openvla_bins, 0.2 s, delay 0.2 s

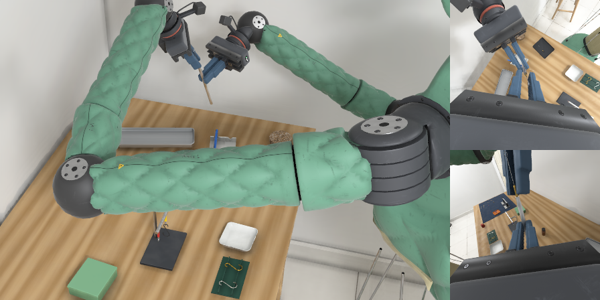R -52 -191 1703, -62 70 -37, -77 -43 48, 7. L -75 -225 1644, 42 50 76, 14 79 -60, 14. Camera 2053, 3 -78 -63

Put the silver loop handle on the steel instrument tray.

128 128 128 128 128 128 0 129 129 127 116 86 70 32
